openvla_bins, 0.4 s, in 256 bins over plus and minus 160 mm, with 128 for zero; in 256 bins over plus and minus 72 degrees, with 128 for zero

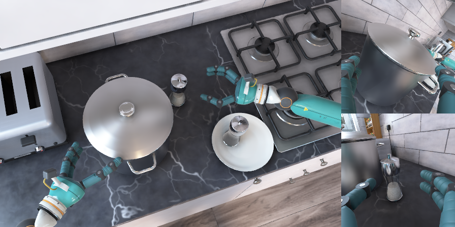R 118 -92 1024, -96 -20 17, 26 -87 43, 77, tips 0 -48 145, 12 47 147, -12 47 146. L -193 109 847, 49 -68 55, 83 16 -54, 126, tips 0 75 145, 12 -74 147, -12 -74 147. Camera 1015, 3 -41 -91

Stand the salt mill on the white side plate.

121 132 129 131 124 122 158 128 128 128 128 128 128 128 128 128 128 128 128 128 128 128 255 128 128 128 128 128 128 128 128 128
